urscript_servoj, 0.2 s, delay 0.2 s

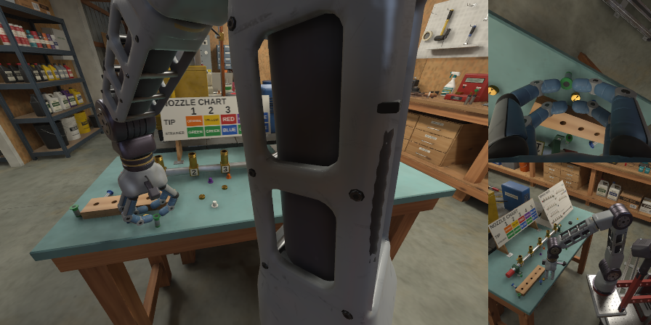R joints -3 3 123 0 49 -82, 730 17 28, 8 0 -100, 9 100 1, 15, tips 18 -19 129, 18 12 129, -18 11 129, -18 -11 129. Torso joints 225. Base. Head -47 27. Camera 312 123 366, 61 -65 -46, -73 -68 0
servoj([-0.0440, 0.0515, 2.1479, -0.0043, 0.8592, -1.4353])
rq_move(226)
set_thumb([0.018, -0.019, 0.129])
set_index([0.018, 0.012, 0.129])
set_middle([-0.018, 0.011, 0.129])
set_ring([-0.018, -0.011, 0.129])
set_torso([0.225])
set_base([0.000, 0.000, 0.0000])
set_head([-0.8175, 0.4800])

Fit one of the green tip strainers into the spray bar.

servoj([-0.0441, 0.0516, 2.1482, -0.0045, 0.8580, -1.4351])
rq_move(255)
set_thumb([0.018, -0.013, 0.129])
set_index([0.018, 0.005, 0.127])
set_middle([-0.018, 0.005, 0.127])
set_ring([-0.018, -0.005, 0.127])
set_base([0.000, 0.000, 0.0001])
